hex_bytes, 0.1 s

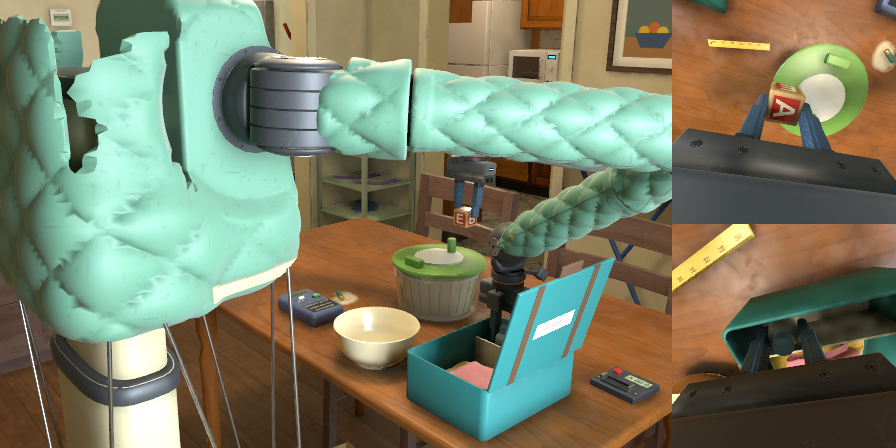R 345 643 1321, 0 100 0, 61 0 -79, 35. L 304 438 1588, -8 99 -7, -67 0 74, 39. Base. Camera 720, 0 28 96, 100 1 0

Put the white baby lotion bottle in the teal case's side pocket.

801803831800800800B83800800800800800800ADA800800800
